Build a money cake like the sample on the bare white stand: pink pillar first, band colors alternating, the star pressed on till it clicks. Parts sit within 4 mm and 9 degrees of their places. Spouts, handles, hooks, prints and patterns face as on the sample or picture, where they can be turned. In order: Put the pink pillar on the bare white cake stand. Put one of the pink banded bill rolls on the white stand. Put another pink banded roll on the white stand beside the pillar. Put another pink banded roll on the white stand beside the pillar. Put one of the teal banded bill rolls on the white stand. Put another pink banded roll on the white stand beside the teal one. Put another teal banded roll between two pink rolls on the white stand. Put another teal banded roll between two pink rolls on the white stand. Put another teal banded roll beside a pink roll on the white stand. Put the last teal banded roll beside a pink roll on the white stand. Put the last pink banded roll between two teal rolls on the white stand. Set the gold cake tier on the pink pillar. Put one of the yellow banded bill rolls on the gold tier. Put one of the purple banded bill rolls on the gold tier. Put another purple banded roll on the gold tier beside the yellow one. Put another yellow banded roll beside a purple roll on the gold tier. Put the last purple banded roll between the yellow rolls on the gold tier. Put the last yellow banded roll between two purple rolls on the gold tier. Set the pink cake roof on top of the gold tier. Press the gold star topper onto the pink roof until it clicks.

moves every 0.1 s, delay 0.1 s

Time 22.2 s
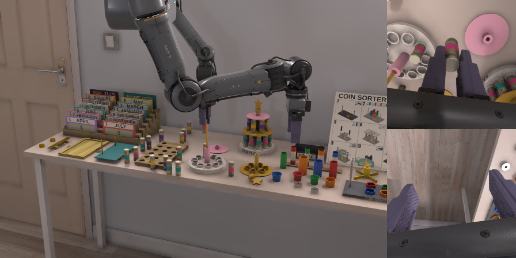C519 R583635630500600500509500600094e496591606 L517666761499600499567502575019e475547800

L517498464499518501500
L517502465499517501500
L516505467499517501500
L514507469500516501500
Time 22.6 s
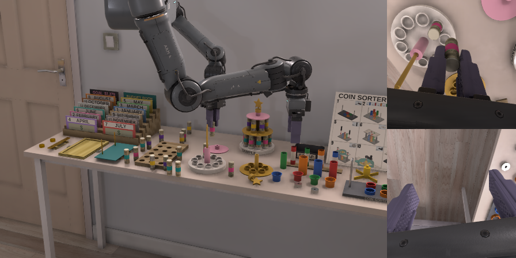C519 R583635630500600500509500600094e496591606 L524666746497600498584504554019e480560792

L512509475500513500500
L509509481500510500500
L504505491500506500500
hold
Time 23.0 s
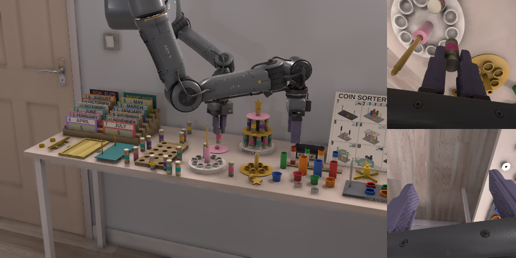C519 R583635630500600500509500600094e496591606 L529669735496600499593504537019e484568786

hold
L500500500
L500502500
L500513501
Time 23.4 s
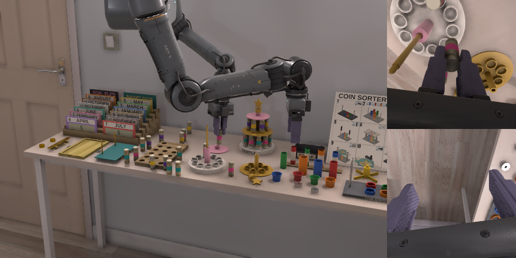C519 R583635630500600500509500600094e496591606 L529669735496600499593504537019e484568786

L499525502
L499531501
L500530500
L500523500500500500500
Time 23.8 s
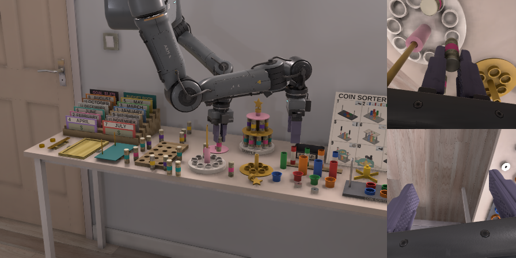C519 R583635630500600500509500600094e496591606 L529681736496600499593504537019e484572782

L500515500
L500509500
L500505500500500500510
hold
